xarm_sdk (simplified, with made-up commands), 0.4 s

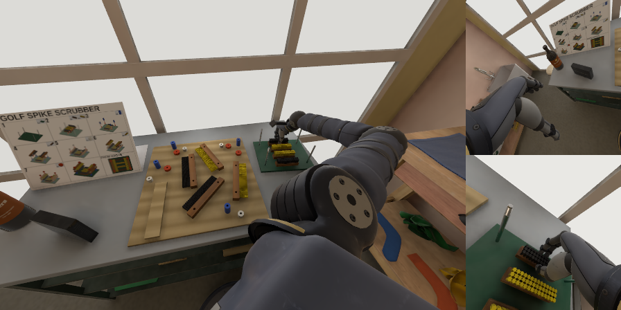R 319 -767 46, 0 0 -100, 67 -74 0, 18, tips 14 30 124, 24 63 125, 6 63 124, -10 43 56, -22 42 51. L 401 303 462, 0 0 -100, -100 0 0, 96, tips 15 12 123, 21 -106 124, 4 -106 125, -13 -107 122, -28 -104 102. Base. Head -52 44. Camera 101 -66 604, 44 -56 -70, -79 -61 0
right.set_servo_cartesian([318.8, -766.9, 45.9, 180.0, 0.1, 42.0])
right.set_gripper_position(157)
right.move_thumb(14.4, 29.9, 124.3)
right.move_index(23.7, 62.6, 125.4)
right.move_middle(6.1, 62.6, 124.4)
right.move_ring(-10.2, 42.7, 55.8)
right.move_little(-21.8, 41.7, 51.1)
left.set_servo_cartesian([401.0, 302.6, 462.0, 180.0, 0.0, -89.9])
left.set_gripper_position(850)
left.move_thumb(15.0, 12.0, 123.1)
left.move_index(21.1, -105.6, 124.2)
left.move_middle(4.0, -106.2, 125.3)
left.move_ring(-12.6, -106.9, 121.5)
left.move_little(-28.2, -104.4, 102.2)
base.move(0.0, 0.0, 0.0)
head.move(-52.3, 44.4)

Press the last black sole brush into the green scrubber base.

right.set_servo_cartesian([317.8, -766.7, 46.9, 179.9, 0.1, 42.1])
right.set_gripper_position(158)
right.move_thumb(14.3, 28.7, 124.3)
right.move_index(23.6, 63.9, 125.5)
right.move_middle(6.0, 63.8, 124.6)
right.move_ring(-10.5, 42.2, 56.2)
right.move_little(-21.1, 40.8, 51.9)
left.set_servo_cartesian([400.7, 302.7, 461.7, 180.0, 0.0, -89.9])
base.move(-0.2, 0.0, 0.0)
